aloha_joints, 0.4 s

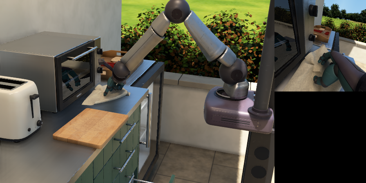R joints -19 46 -12 95 -68 41 163, 645 -43 928, 49 -7 -87, 4 -99 11, 47, tips 15 16 124, 24 78 125, 6 78 125, -10 40 66, -21 39 60. Torso joints 700. Camera 30 1467 1535, 27 -90 -35, -95 -30 3
[-0.330, 0.807, -0.211, 1.659, -1.196, 0.722, 2.841, 0.49, 0.015, 0.016, 0.124, 0.024, 0.078, 0.125, 0.006, 0.078, 0.125, -0.010, 0.040, 0.066, -0.021, 0.039, 0.060, 0.700]

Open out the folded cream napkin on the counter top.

[-0.329, 0.811, -0.209, 1.654, -1.192, 0.727, 2.833, 0.37, 0.017, 0.032, 0.124, 0.021, 0.078, 0.125, 0.004, 0.078, 0.126, -0.010, 0.040, 0.066, -0.021, 0.039, 0.060, 0.700]
